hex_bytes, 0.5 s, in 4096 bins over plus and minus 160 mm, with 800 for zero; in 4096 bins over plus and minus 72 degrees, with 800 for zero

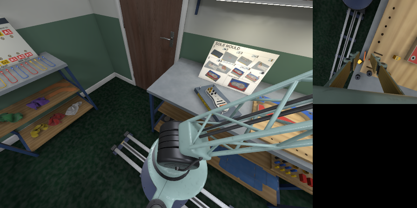R 840 522 40, 0 100 0, 36 0 93, 47. Base. Camera 595, 0 77 63, 100 0 0

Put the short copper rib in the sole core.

8037F78298057FE800E4D800800800
